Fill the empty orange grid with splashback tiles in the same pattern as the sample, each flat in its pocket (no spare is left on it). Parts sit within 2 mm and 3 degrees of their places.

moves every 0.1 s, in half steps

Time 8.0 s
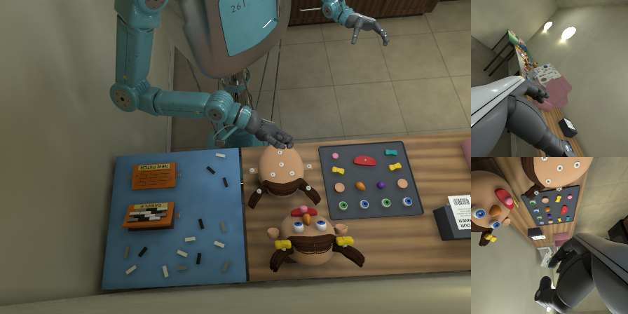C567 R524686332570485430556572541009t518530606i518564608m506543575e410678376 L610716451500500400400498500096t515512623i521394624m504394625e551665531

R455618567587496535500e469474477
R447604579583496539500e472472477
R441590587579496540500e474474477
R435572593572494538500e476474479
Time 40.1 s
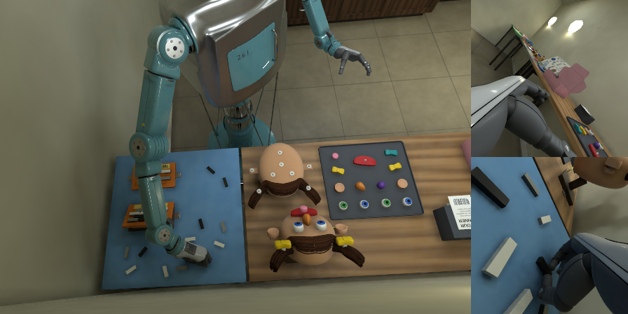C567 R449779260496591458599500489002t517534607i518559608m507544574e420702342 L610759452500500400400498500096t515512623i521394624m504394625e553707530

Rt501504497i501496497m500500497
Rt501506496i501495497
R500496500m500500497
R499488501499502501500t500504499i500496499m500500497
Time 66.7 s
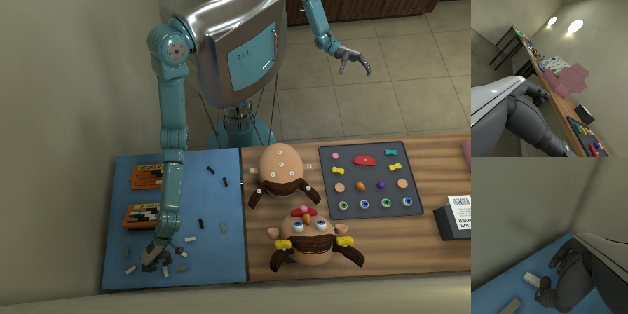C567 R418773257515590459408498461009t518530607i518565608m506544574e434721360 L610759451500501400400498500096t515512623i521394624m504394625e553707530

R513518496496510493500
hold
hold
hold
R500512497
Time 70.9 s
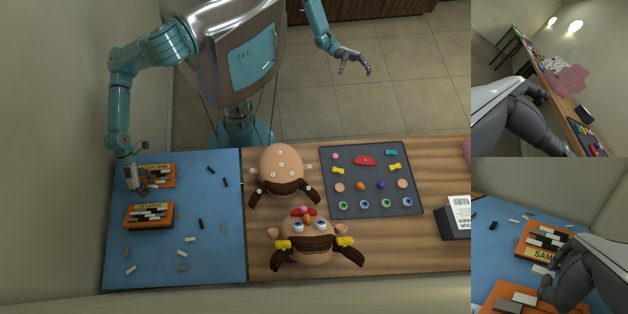C567 R402767331541591495488499401002t518534606i518558608m507545563e387703425 L610759452500500400400498500096t515512623i521394624m504394625e553707530

R487540560500468500500m500500501e512502519
R490534549500476500500t501505498i501495497
R494522529500486500500t500504499m499500500
R498510510t500503499i501496498
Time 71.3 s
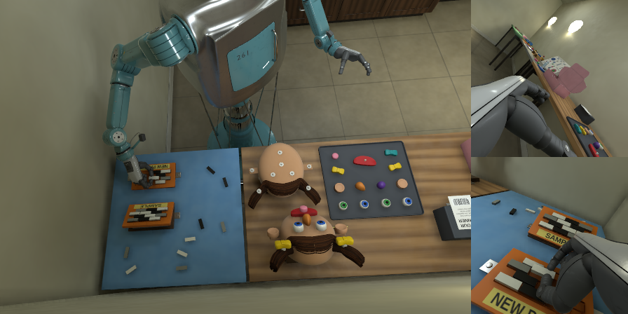C567 R400773340541591500503499400002t518534606i518557608m506545563e389703429 L610759452500500400400498500096t515512623i521394624m504394625e553707530

R500504500503498500500m500500501
hold
hold
hold
R500502500499502501500
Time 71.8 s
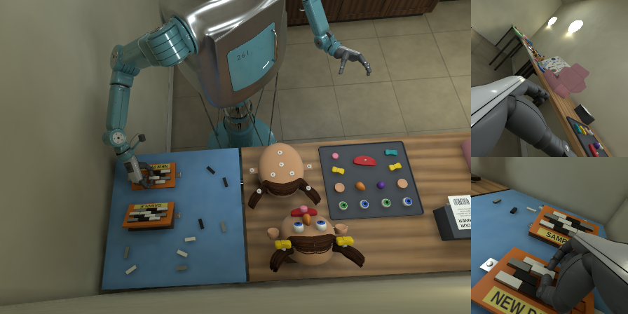C567 R400774340541591502503500400002t518534606i519557608m506545564e389703428 L610759452500500400400498500096t515512623i521394624m504394625e553707530

R500508500
R501510499
R501510499
R500508500
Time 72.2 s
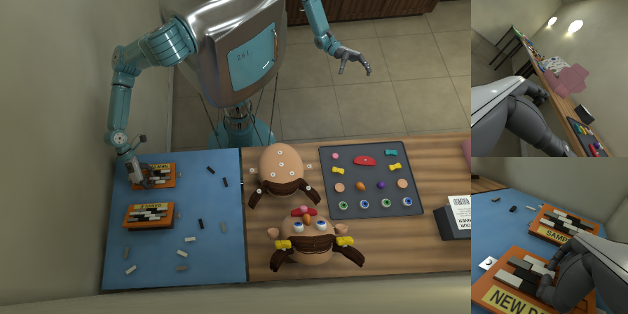C567 R400775340540591501502500400002t518534606i519557608m506545564e389704428 L610759451500500400400498500096t515512623i521394624m504394625e553707530

R500506500
R501504501
R503504500
Rt500504498i500495497
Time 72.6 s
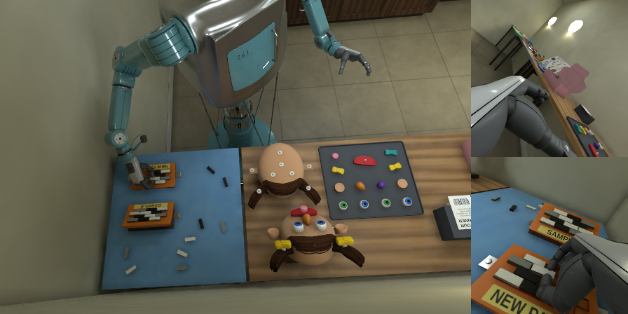C567 R400776340540591501502500400002t518534606i519557608m506545564e390704428 L610759452500500400400498500096t515512623i521394624m504394625e553707530

R503504500501500499500i500496498
R501504501t500501500i500499500
Rt500499500i501500500
Rt500498500i500501500
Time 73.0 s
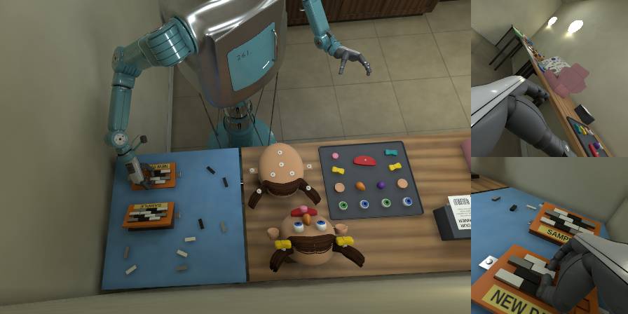C567 R400776340541591501502500400002t518534606i519558609m506545564e389704427 L610759452500500400400498500096t515512623i521394624m504394625e553707530

Rt500497501i500502500
Rt500496501i500503499
Rt500494502i500504499
Rt500494502
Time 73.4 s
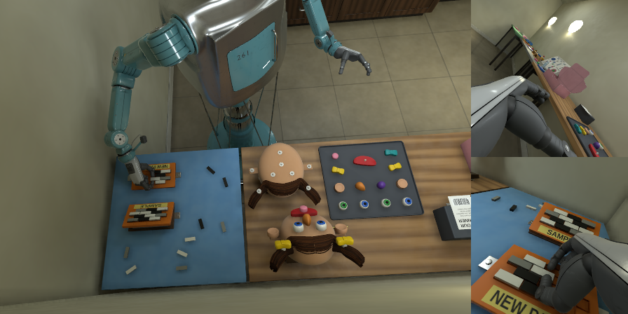C567 R400776339541591501502500400006t519532605i519561608m506545564e389704427 L610759452500500400400498500096t515512623i521394624m504394625e553707530

Rt499494501
Rt499495501
Rt499495501
R500498503
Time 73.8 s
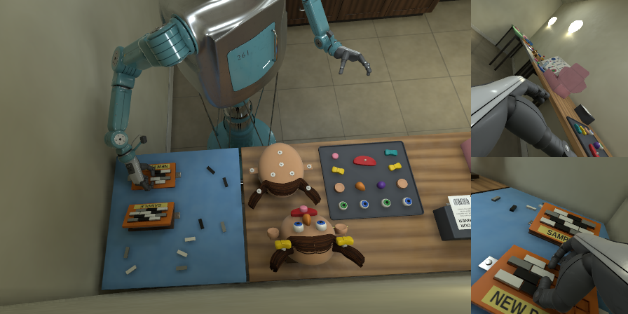C567 R400776339541591501502500400011t519528605i518563608m506545564e389704427 L610759452500500400400498500096t515512623i521394624m504394625e553707530

R503490503t498496502
R519480497498500507500t498498501
R540472488498498515500t500503500i500501500m500499503
R561466475497496524500t500505499i499501500m500499506
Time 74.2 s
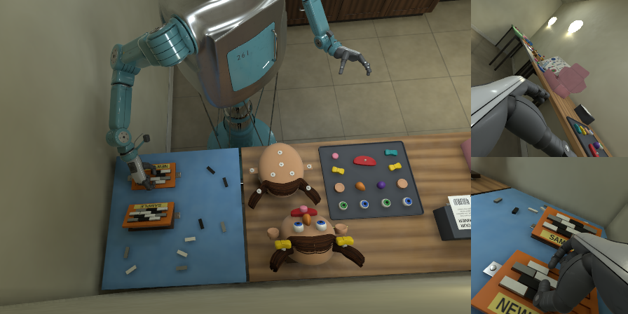C567 R404772339536593501503500400013t517526607i518563608m506544565e389703429 L610759452500500400400498500096t515512623i521394624m504394625e553707530

R574462463497496527500t500504500m500499507e522530491
R578464452497498527500t500502500m500500506
R575470443498498528500
R570478434497496530500m500500502
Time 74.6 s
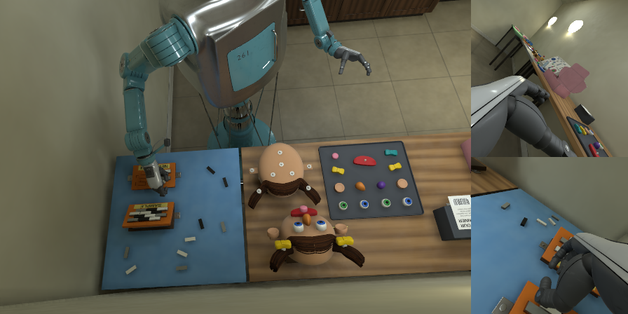C567 R419765329517598500505499400009t517530606i518564608m506544573e395712424 L610759452500500400400498500096t515512623i521394624m504394625e553707530

R564486427497496530500
R557494420497498530500
R550500415497498530500m500500501
R545506412498496528500
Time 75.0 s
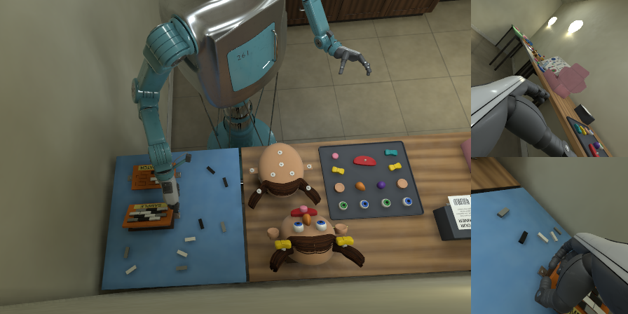C567 R431764313496600499508499400009t517530606i518564608m506543574e403722405 L610759452500501400400498500096t515512623i521394624m504394625e553707530

R535514410498496528500
R525522408497496530500
R518530409496496528500
R509532417497496527500
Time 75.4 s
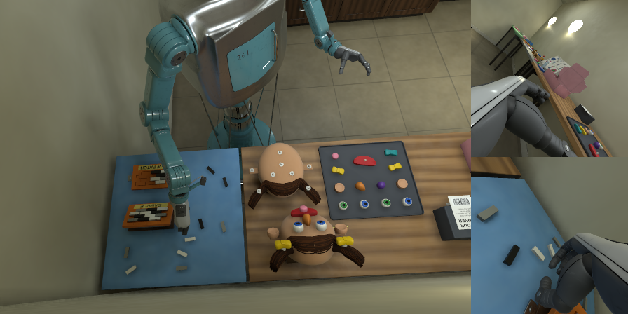C567 R436768294476597497510499401009t517530606i518564608m506543574e412726384 L610759451500501400400498500096t515512623i521394624m504394625e553707530

R501534429497496527500
R496528447497496524500
R496520466498496518500
R498510483498498510500
